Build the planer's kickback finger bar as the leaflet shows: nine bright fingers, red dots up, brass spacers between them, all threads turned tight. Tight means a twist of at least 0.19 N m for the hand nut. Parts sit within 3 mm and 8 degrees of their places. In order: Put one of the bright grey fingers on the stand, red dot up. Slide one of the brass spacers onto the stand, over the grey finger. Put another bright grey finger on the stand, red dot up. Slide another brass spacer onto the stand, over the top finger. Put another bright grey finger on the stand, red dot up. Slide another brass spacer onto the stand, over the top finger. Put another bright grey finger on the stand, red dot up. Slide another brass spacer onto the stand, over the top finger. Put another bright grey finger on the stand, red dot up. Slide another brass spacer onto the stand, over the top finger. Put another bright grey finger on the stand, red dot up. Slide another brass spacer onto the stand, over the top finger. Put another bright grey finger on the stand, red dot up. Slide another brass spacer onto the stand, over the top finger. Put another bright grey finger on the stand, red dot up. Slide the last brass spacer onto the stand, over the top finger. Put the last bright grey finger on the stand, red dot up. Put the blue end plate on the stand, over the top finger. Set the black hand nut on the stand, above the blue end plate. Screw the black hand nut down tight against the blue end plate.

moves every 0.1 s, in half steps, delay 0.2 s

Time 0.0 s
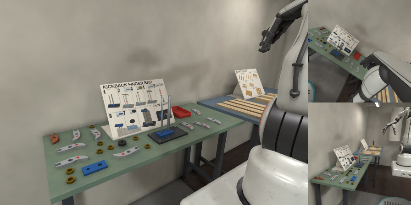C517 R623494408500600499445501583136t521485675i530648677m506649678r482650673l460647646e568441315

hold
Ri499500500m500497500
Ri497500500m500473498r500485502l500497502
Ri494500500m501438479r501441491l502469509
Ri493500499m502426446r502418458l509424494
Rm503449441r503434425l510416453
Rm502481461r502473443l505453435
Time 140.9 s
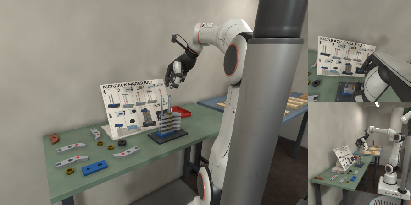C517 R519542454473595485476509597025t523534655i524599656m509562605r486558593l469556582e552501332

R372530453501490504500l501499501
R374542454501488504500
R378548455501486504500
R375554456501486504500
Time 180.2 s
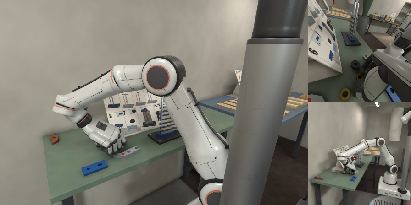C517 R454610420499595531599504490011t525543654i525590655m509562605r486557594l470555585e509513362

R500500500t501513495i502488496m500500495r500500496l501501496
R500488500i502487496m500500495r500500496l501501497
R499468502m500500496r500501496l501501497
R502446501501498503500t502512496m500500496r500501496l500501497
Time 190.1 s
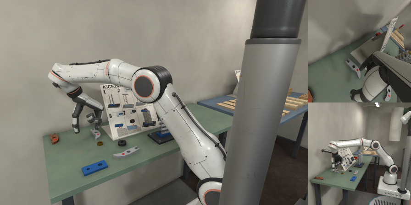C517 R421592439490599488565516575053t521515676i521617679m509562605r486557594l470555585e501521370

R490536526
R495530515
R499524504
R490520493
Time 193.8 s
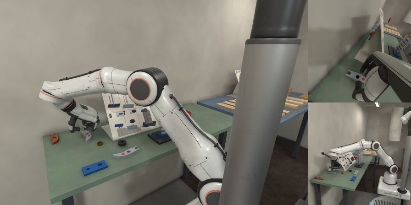C517 R412600446476595522577505563021t523536654i524597656m509562604r486557593l470556584e498522367

R514526523502498501500
R516540524
R510544514
R505536504
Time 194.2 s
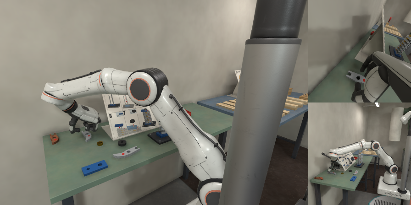C517 R413603448476595522577505564025t523534654i524599656m509562606r486557593l469555584e499522368

R502526501
R503512499
hold
hold
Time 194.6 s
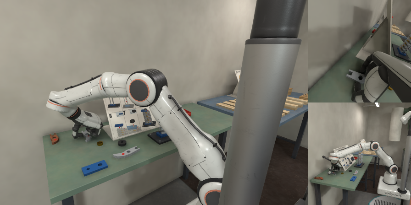C517 R414610451476594522577505564025t523534654i524599655m509562606r486557594l469555584e498523369

Rt500504500i499501502
Rt501508500i500497502
Rt501506500
Rt500499500i500497502
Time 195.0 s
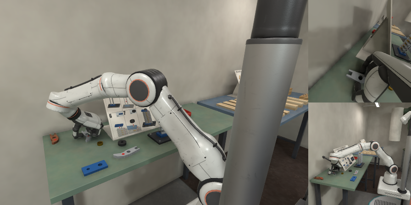C517 R414610451476594523577504564023t524536655i524598655m509562606r486557594l469555584e498523369

Ri500497502
Ri500497502
Ri500497502
Rt500506499i500497500m500500499r500500499l501500499
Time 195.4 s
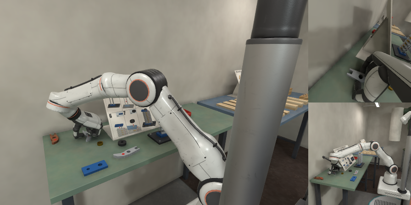C517 R414611451476594523577504564019t524537655i525593655m509562606r486557594l469555584e498523369

Rt501513496i501492497m500500495r500501496l501501496
Rt502519494i502486494r500500496
Ri502486494m500500495r500500496l501501496
R501496496t502517494i503484493m500500496r500500496l501501497
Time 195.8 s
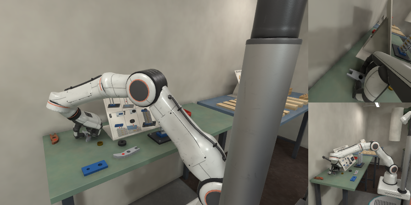C517 R414611451476594523577504564014t524541654i525591655m509562602r486557591l470556582e498523369

R501482496m500500496r500500496l501501497
R501458496t501516494m500500496r500501496l500501497
R503436497499498502500m500500496r500501496l500501497
R504412482499494502500i502483492m500500496r499501496l500501497
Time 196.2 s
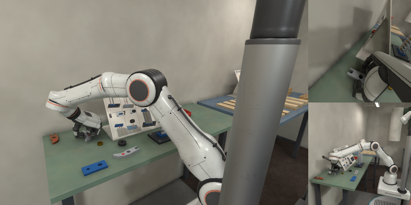C517 R414609450476595522577504564013t525542654i525591655m509562597r486557586l470557577e498523369

R505392466500488500500m500500496r499501497l500501497
R507382445500480500500
R509384432500474500500i503483492m500501497r500502498l500501498
R513384426500472500500t501517493i503483492m500502498
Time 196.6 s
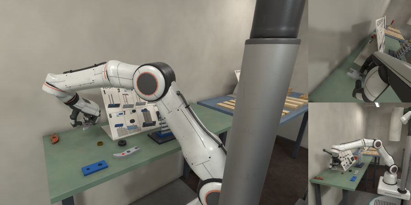C517 R414589445474594521572505569013t524542654i525591656m509562591r486558581l469559574e503518365

R521386427498470499500
R536384434498464499500i503483492r499502499
R554386444500460500500
R575402463500458500500
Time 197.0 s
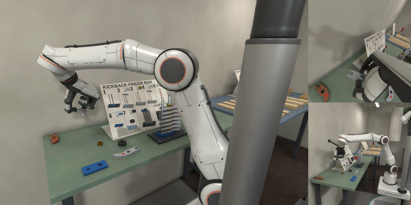C517 R417564429470594514555505583012t524543654i525590656m509564589r486560580l469560572e518508356

R592418481500458500500
R608438503498458499500
R624452520498458499500
R625472535500462500500
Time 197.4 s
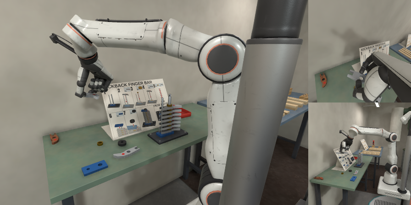C517 R434545422467594504526505597012t524543654i525590656m509564589r485561579l469560572e542501347

R622486545500468500500
R617494549501472498500
R611500548503472499500
R609502547503474499500
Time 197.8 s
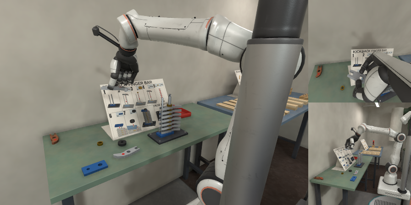C517 R460540429467594494498506600012t524543654i525590656m509564589r485561579l469560572e562501335

R601500545503476499500
R599500546503476499500
R596502543501476498500
R601504547501476496500
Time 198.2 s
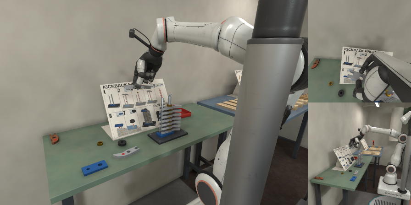C517 R483541439468594488477505597012t524543654i525590656m509564589r485561579l469560572e562502326

R606504548501474496500
R606502548501472498500
R606504548501472498500
R596504543501476498500
